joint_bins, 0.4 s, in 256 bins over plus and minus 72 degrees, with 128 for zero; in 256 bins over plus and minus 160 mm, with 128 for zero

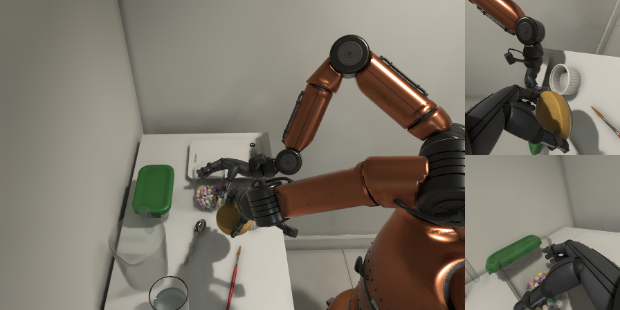R joints 36 47 28 119 -1 -56 35, 600 -219 68, 76 53 -37, 57 -82 0, 81, tips 11 -14 102, 18 90 104, 3 87 106, -11 86 103. L joints -27 42 -13 94 -133 -31 54, 539 -61 118, 41 -4 -91, 9 100 0, 79, tips 12 5 105, 18 -87 105, 3 -86 105, -10 -80 102. Torso joints 23. Camera 561 525 851, -2 -74 -68, -100 3 0

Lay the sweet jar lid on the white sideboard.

128 127 128 128 128 128 128 255 128 121 124 128 136 123 128 135 124 128 136 123 151 117 137 148 131 126 99 204 128 128 128 128 128 128 128 128 128 128 128 128 128
